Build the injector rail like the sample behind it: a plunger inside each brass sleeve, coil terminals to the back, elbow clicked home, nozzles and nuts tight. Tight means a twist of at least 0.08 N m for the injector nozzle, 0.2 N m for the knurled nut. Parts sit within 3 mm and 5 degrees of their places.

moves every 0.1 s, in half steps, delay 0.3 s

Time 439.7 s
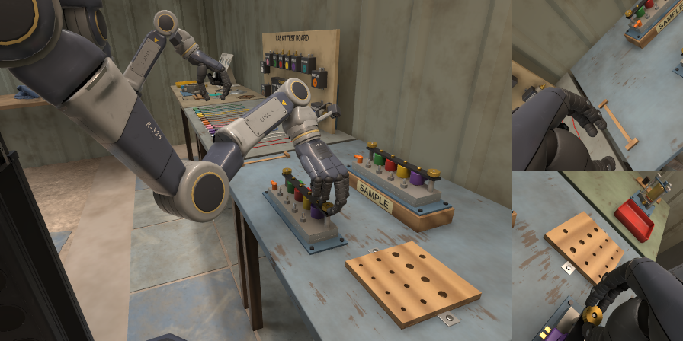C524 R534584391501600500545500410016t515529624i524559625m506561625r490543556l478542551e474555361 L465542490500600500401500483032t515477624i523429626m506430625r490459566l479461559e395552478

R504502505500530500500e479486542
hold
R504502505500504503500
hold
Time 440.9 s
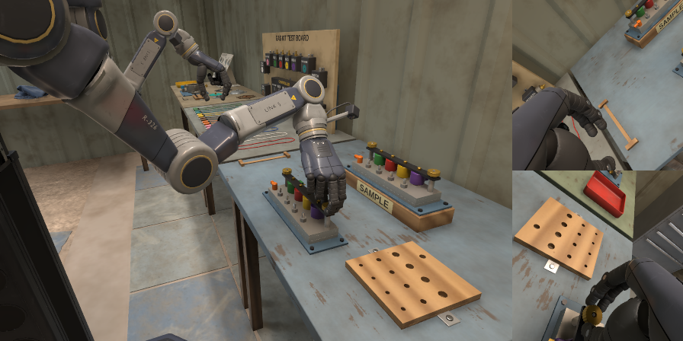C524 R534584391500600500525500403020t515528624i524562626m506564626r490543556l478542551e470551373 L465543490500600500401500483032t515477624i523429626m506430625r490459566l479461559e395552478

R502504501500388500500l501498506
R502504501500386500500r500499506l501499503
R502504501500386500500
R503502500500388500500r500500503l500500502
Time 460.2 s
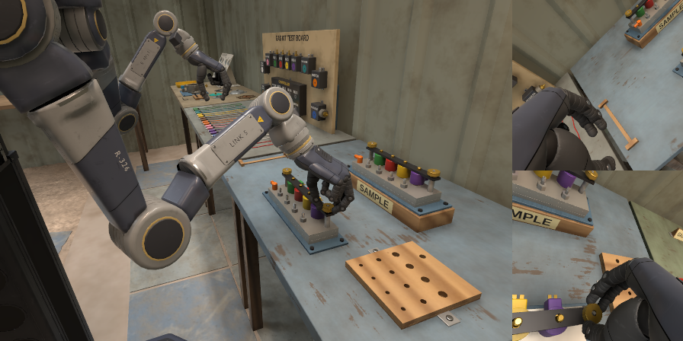C524 R534585391500600501590501457017t515531625i524563625m506562625r490543556l478542551e467561349 L465543490500600500401500483032t515477624i523429626m506430625r490459566l479461559e395552478

R506502499499556502500e491482556
R506502499499550502500e469482572
R506504499499546502500m500496498e467478568
R506504499499530502500
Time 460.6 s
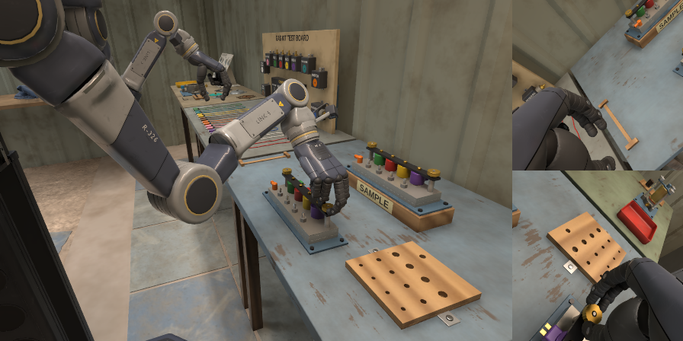C524 R534585391501600500545500411017t515530625i524562625m506562625r490543556l478542551e473555363 L465543490500600500401500483032t515477624i523429626m506430625r490459566l479461559e395552478

R504504501500512500500
hold
hold
R504504501499498502500t502513496i499495498m500496498
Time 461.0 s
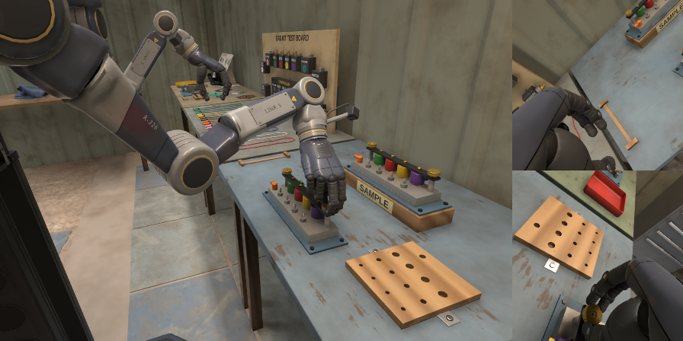C524 R534585391500600500519500402017t514530625i524562625m506562625r490543556l478542551e471550373 L465543490500600500401500483032t515477624i523429626m506430625r490459566l479461559e395552478

R503504500499496502500t501505499i499498500m500499500
R503504500500492500500t500499500i500501500m500501500
R504504501500484500500t500498500i500502500m500502500
R504504501500450500500t500497500i500503500m500504500
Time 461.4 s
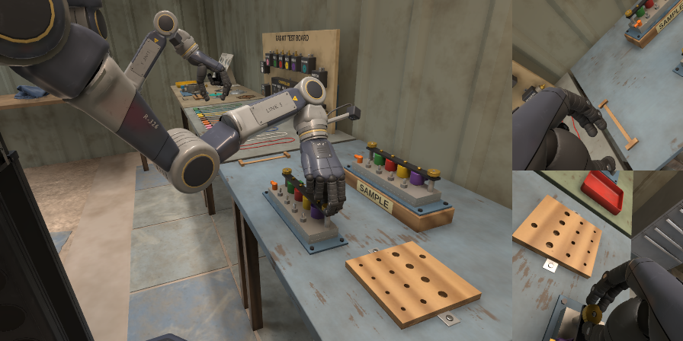C524 R534585391500600500519500402018t515530625i524562625m506562625r490543556l478542551e471550373 L465543490500600500401500483032t515477624i523429626m506430625r490459566l479461559e395552478

R504504501500416500500t500497500i500504500m500505500e442558437
R502504501500396500500t500496499i500504500r500499502l500499501
R502504501500388500500t500498499i500503500m500503500r500498506l501498505
R503504502500384500500r500499505l500498504
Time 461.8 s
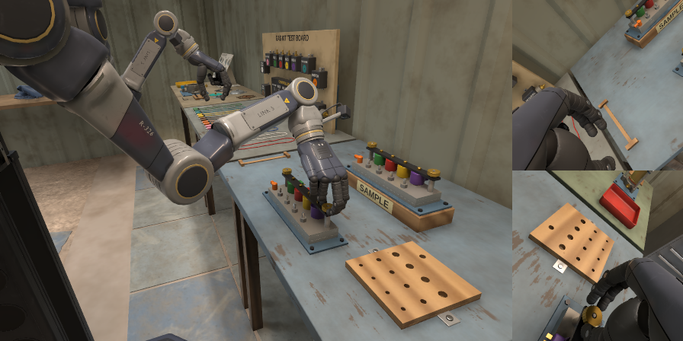C524 R534585391500600500552500415025t515526625i524565625m506566625r490543556l478542551e465556367 L465543490500600500401500483032t515477624i523429626m506430625r490459566l479461559e395552478

R503504502500384500500r500499503l501498506
R502502501500388500500t500501500r500498503
R502502501500394500500r500498504l501500504
R503504502500396500500l500500502
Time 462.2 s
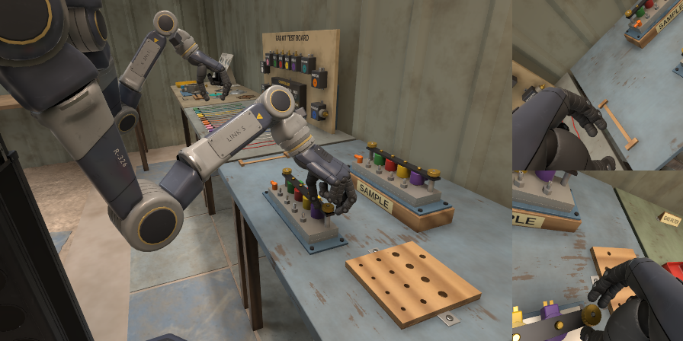C524 R534585391499600500599501484029t515524624i524568625m506569625r490541561l478540555e455565350 L465543490500600500401500483032t515477624i523429626m506430625r490459566l479461559e395552478

R504506501500394500500
R504504501500394500500r500501501l500500501
R504504501502392501500r500501501
R504504501502388501500r500501501
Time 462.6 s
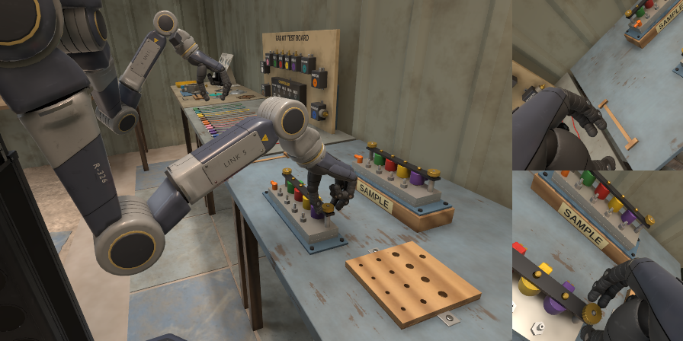C524 R534585391500600499581501559029t515525624i524568625m506569625r490539565l478539559e454566344 L465543490500600500401500483032t515477624i523429626m506430625r490459566l479461559e395552478

R506504502502386501500
R506504502500384500500
R504504501500384500500
R504504501500384500500
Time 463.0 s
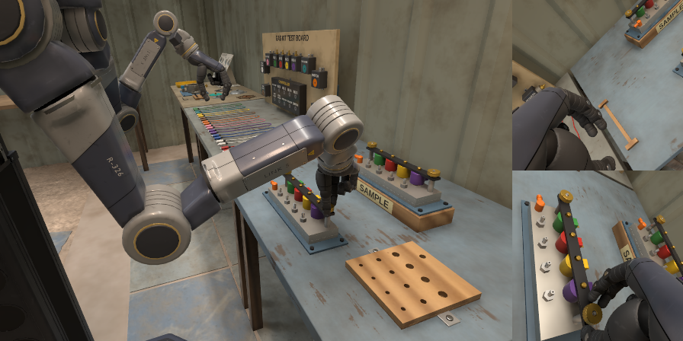C524 R534585391500600500511500599029t515525624i524568625m506569625r490540566l478539560e469561347 L465543490500600500401500483032t515477624i523429626m506430625r490459566l479461559e395552478

R506504502500384500500
R505502504500396500500e562448506
R506504505499414502500e554452488
R506506505499426502500e549454477
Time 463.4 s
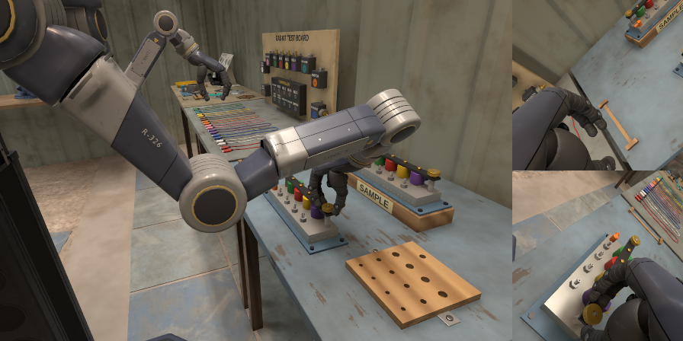C524 R534585391501600500431501572029t515525624i524568625m506569625r490540566l478539560e490549350 L465543490500600500401500483032t515477624i523429626m506430625r490459566l479461559e395552478

R506508502502438501500e535462479
R506508502502466501500e512488487
Re495512486
R506506505
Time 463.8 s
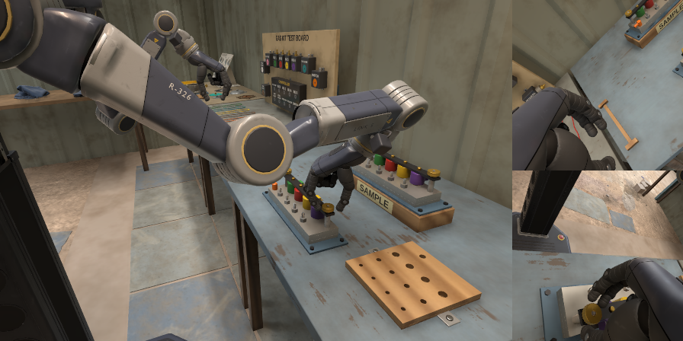C524 R534584391500600500403500523029t515525624i524568625m506569625r490540566l478539560e502535349 L465543490500600500401500483032t515477624i523429626m506430625r490459566l479461559e395552478

hold
Rt500504500i500495500m500495500
hold
Rt500504500i500495500m500495500
Rt500504500i500495500m500495500
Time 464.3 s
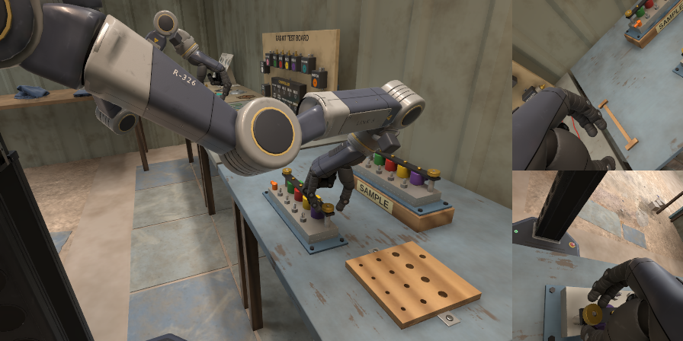C524 R534585391500600500402500519027t515526624i524568625m506568625r490540566l478539560e503534349 L465543490500600500401500483032t515477624i523429626m506430625r490459566l479461559e395552478

Ri500495500m500501500
Rt500499500i500499500m500499500
Rt501505499i499498499m500497499r500500499l500500499
Rt501509497i499496498m500493497r500500497l501500497
R508506503499512502500m500494498
R506506502499556502500t501509498i499495499m499494498r500500497
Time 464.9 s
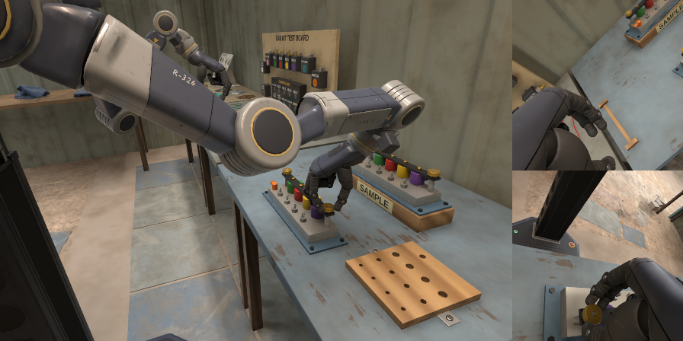C524 R534585391500600500402500519019t515529624i524562626m506564626r490540566l478539560e503534349 L465543490500600500401500483032t515477624i523429626m506430625r490459566l479461559e395552478

R504504501500596500500r500500497l501500497
R504504501500614500500i499495499
R504504501500616500500t501511497i499494498m500493497r500500497
R504504501500616500500t502512497r500500497l500500498
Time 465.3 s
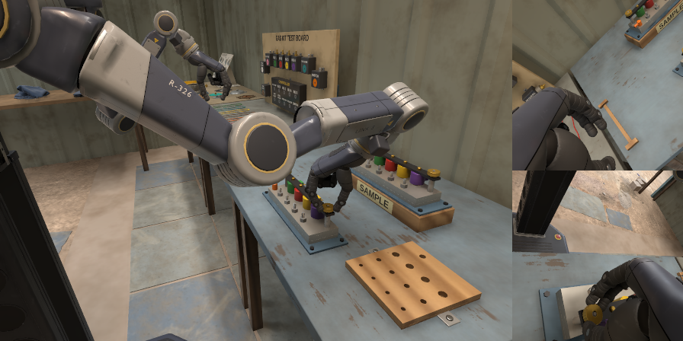C524 R534585391500600500416500554017t515530624i524561625m506563625r490540562l479539557e498542343 L465543490500600500401500483032t515477624i523429626m506430625r490459566l479461559e395552478

R504504501500616500500t502513496i499493498m500492497l500500498
R504504501500616500500r500501498l500500498
R504504501500616500500r500501498l500501498
R504504501500616500500
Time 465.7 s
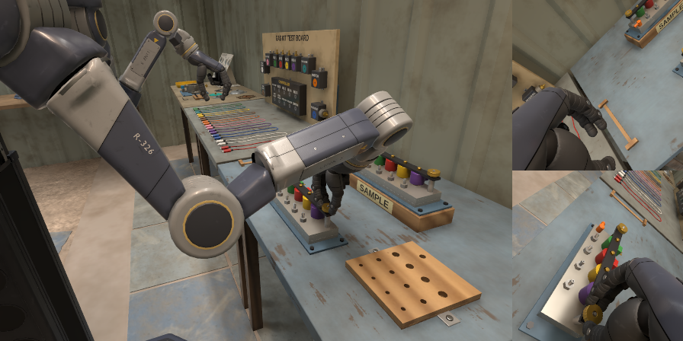C524 R534585391500600500487500599016t515531624i524561625m506563625r490540559l479539554e479558337 L465543490500600500401500483032t515477624i523429626m506430625r490459566l479461559e395552478

R504504501500614500500
R504504501500610500500t501512497r499501499l500501499
R504504501498606499500
R504504501497604500500
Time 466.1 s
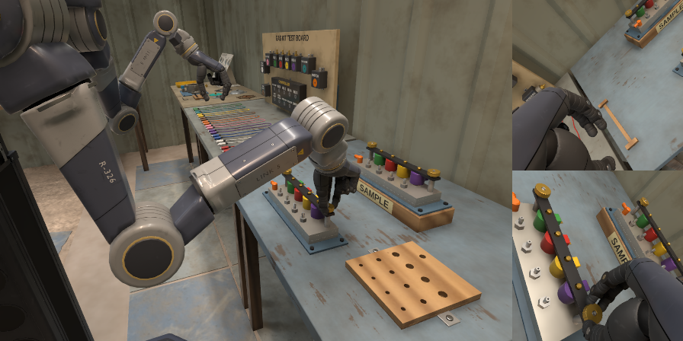C524 R534585391499600500567500574016t515531624i525562626m506563625r491541557l479540552e460565337 L465543490500600500401500483032t515477624i523429626m506430625r490459566l479461559e395552478

R504504501499606502500r500502499l500501500
R504504501500610500500
R504504501498614499500
R506504499498616499500
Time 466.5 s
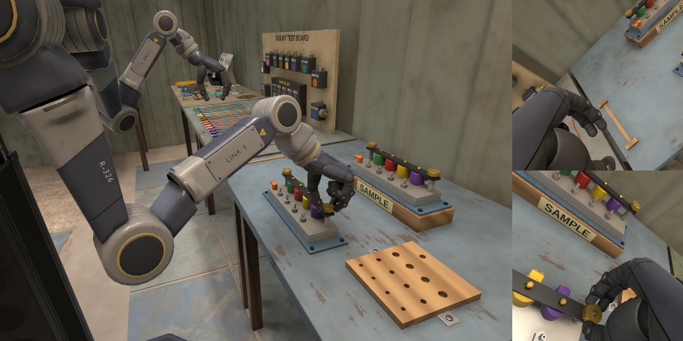C524 R534585391499600500600501504016t515531624i525561626m506563625r490542556l478541551e459565340 L465543490500600500401500483032t515477624i523429626m506430625r490459566l479461559e395552478

R506504499500614500500
R503504500500594500500
R504502501500568500500
R506502499500552500500e489484552
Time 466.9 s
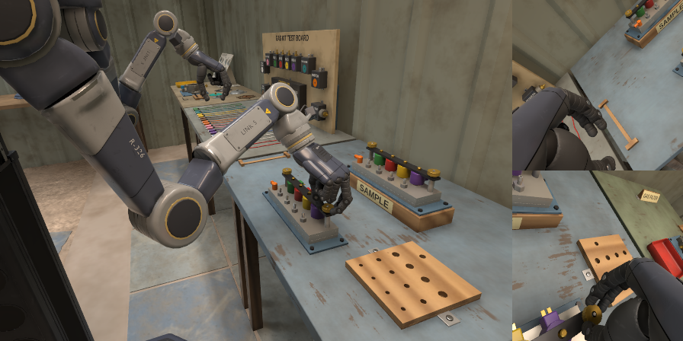C524 R534585391500600500569500427016t515530624i524560625m506562625r490543556l478542551e470559355 L465543490500600500401500483032t515477624i523429626m506430625r490459566l479461559e395552478

R506502499500548500500e467484568
R504504501499544502500t501515495i498495498m500495498e467480565
R504504501499526502500
R503504500
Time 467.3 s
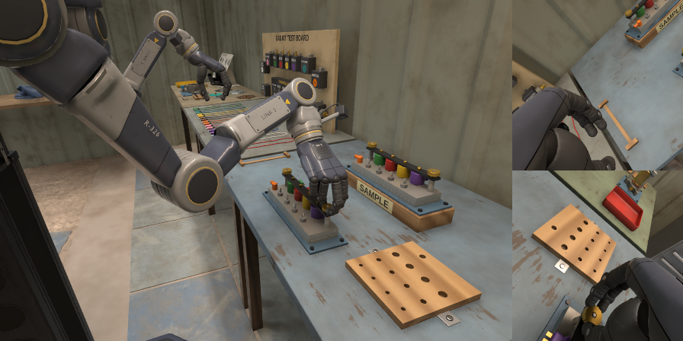C524 R534585391500600500530500405016t515530624i524560625m506562625r490543556l478542551e471553368 L465543490500600500401500483032t515477624i523429626m506430625r490459566l479461559e395552478

R503504500500502500500
hold
hold
R502504501500498500500t502511497i499496498m500495498
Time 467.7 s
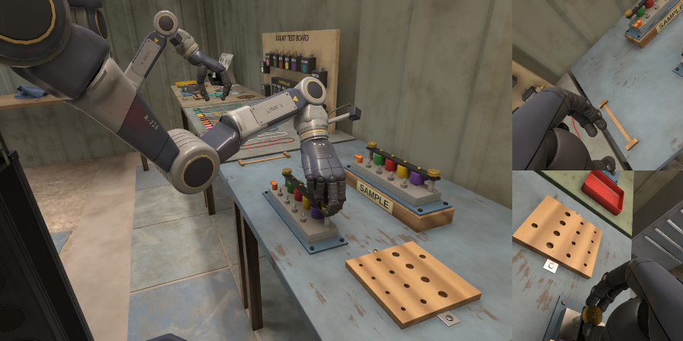C524 R534585391500600500518500402017t514530624i524560625m506562625r490543556l478542551e471550373 L465543490500600500401500483032t515477624i523429626m506430625r490459566l479461559e395552478

R502504501500496500500t501504499i500499499m500498499
R503504500500492500500t500499500i500501500m500501500
R504504501500482500500t499498500i500502500m500502500
R503504502500450500500t499497500i500503500m500504500
R503504502500418500500t499497500i500504500m500505500
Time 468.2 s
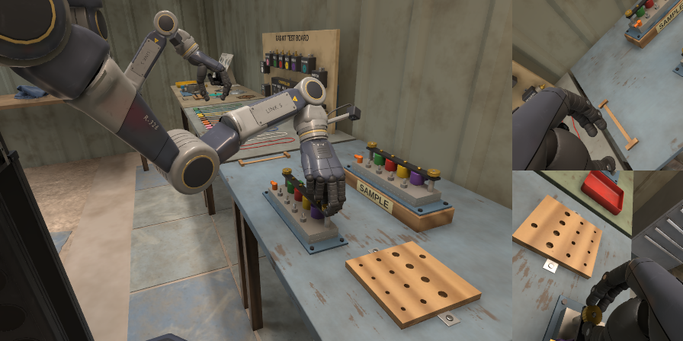C524 R534585391500600500520500402018t515529624i524561625m506562625r490543556l478542551e470551373 L465543490500600500401500483032t515477624i523429626m506430625r490459566l479461559e395552478

R502504501500398500500t499497500i500504500
R503504502500388500500i500503500m500503500
R503504502500386500500t501500500i500503500r500499502l500500503
R503504502500386500500r500498506l501498505
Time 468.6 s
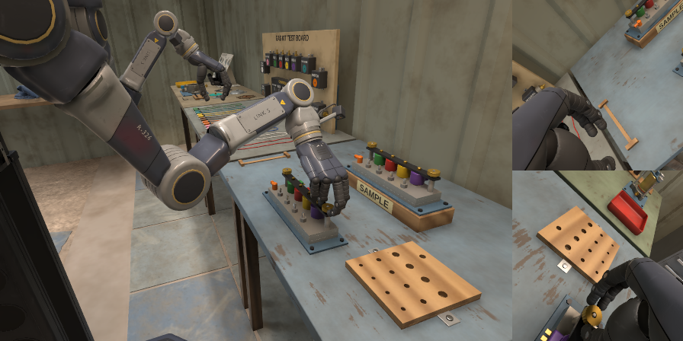C524 R534585391500600500560500420025t514525624i524565625m506567625r490543556l478542551e463559362 L465543490500600500401500483032t515477624i523429626m506430625r490459566l479461559e395552478

R502502501500390500500r500498505l501497505
R502502501500394500500r500497504l501498504
R504504501500396500500r500498504l500500503
R504506501500398500500l500500502
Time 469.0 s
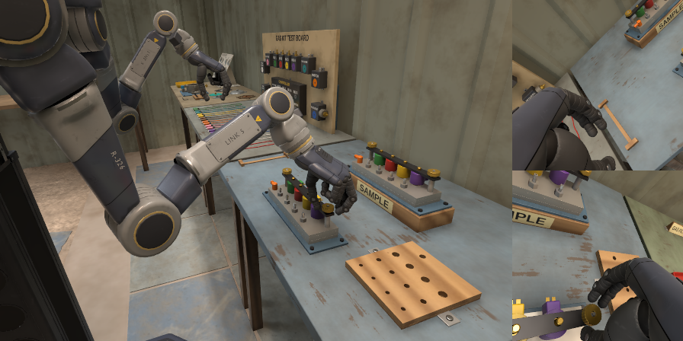C524 R534585391499600500600501492029t515525624i524568625m506569625r490541559l478541555e454565347 L465543490500600500401500483032t515477624i523429626m506430625r490459566l479461559e395552478

R504504501500396500500l500500502
R504504501502392501500r500501502
R504504501502390501500
R504504501500388500500e567476517
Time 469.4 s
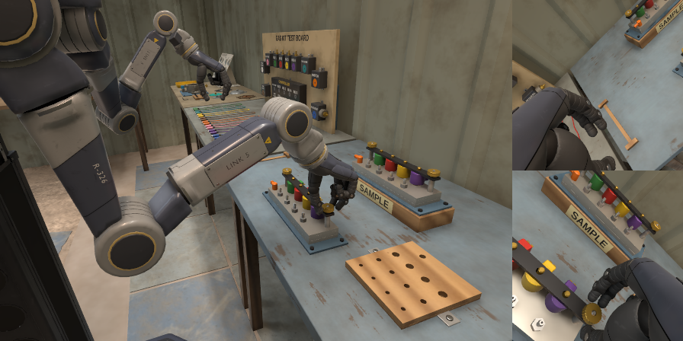C524 R534585391499600499576501565029t515525624i524568625m506569625r490539564l478539558e457565344 L465543490500600500401500483032t515477624i523429626m506430625r490459566l479461559e395552478

R504502501500412500500
R504502501502456501500r500500501
hold
hold
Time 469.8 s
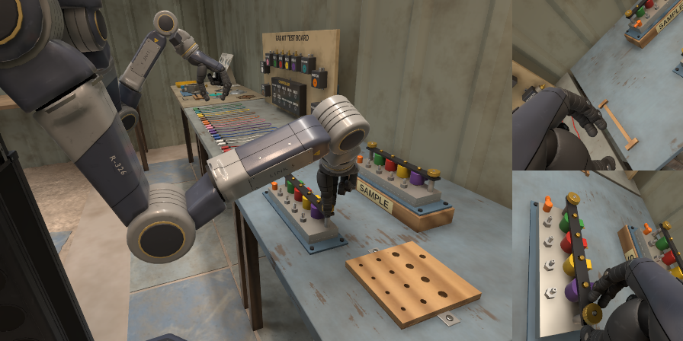C524 R534585391500600499506501600029t515525624i524568625m506569625r490540565l478539559e472560348 L465543490500600500401500483032t515477624i523429626m506430625r490459566l479461559e395552478

hold
Rt500505500i500497500m500495500
R503504502500500500500
Ri500497500m500495500
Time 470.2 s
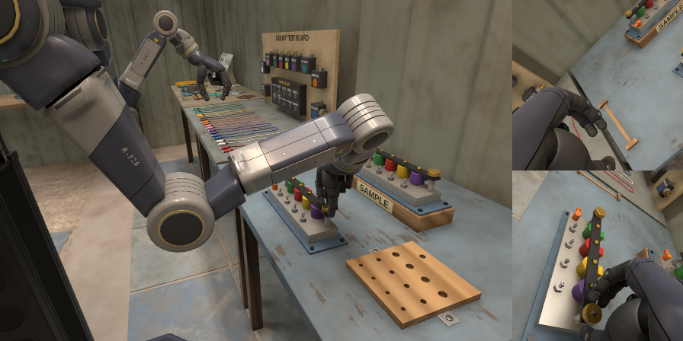C524 R534585391500600500495500600029t515525624i524568625m506569625r490540566l478539559e473559348 L465543490500600500401500483032t515477624i523429626m506430625r490459566l479461559e395552478

Rt500504500i500496500m500495500
R504504501t500504500m500499500
Rt500499500i500496501
Rt500503499i499500500m500497499
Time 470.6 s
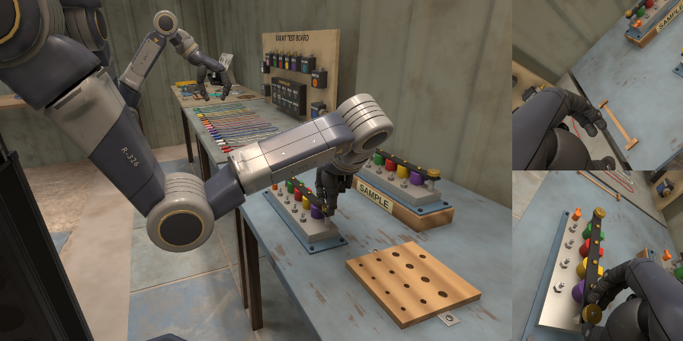C524 R534585391500600500495500600020t515530625i524564625m506564626r490540566l478539559e473559348 L465543490500600500401500483032t515477624i523429626m506430625r490459566l479461559e395552478

Rt501508498i499497499m500494498r500501498l501500499
Rt501511497i499497498m500493498r500500497l501500497
Ri499495498
R503504502500526500500r500500497
R503504502500572500500r500500497l500500498
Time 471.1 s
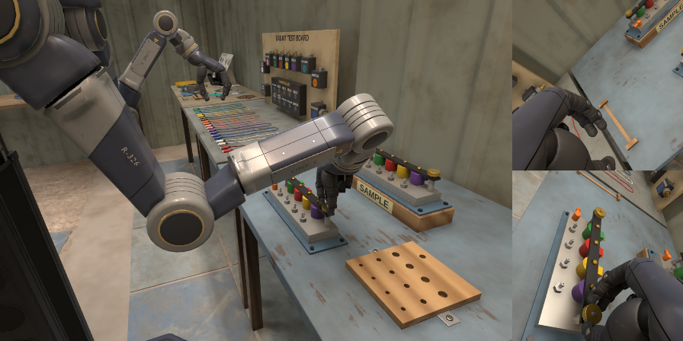C524 R534585391500600500495500600018t515531624i524564625m506563626r490540565l479539558e473559348 L465543490500600500401500483032t515477624i523429626m506430625r490459566l479461559e395552478

R504504501500602500500t500510497m500494498l500500498
R504504501500610500500r500500497l500501498
R504504501500608500500t501512496i499494498m499493497r500500497l501501498
R504504501500606500500t501514496m499492497l500501498
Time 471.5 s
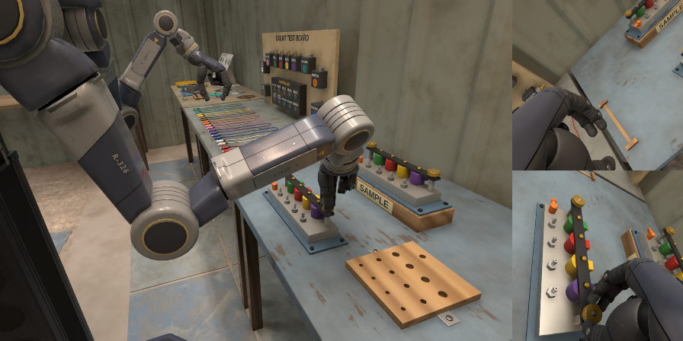C524 R534585391499600500539500592017t515531624i524564625m506563626r490540561l479539555e463564346 L465543490500600500401500483032t515477624i523429626m506430625r490459566l479461559e395552478

R504504501500604500500r500501497l500501498
R504504501500604500500l500501498
R504504501500606500500
R504504501500610500500r499501499l500501499
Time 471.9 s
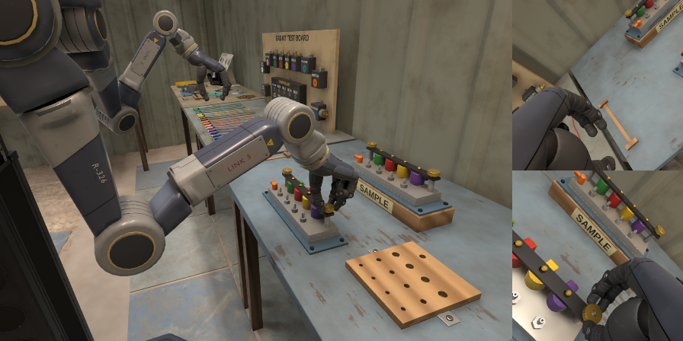C524 R534585391499600500593501536017t515531624i524563625m506562625r491540558l479541553e453566344 L465543490500600500401500483032t515477624i523429626m506430625r490459566l479461559e395552478

R506504499498612499500
R506504499497614500500
R506504499499616502500r500502499
R506504499500616500500
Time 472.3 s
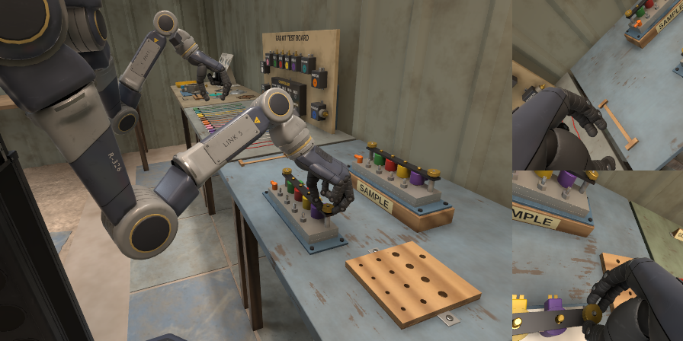C524 R534585391500600500591500458017t515531624i523563625m506562625r490541557l478542551e458563354 L465543490500600500401500483032t515477624i523429626m506430625r490459566l479461559e395552478

R504504501500606500500
R504504501499566502500
R503504500499524502500t501512497i500496499m500495498
Rt501510498i500497500m500496499
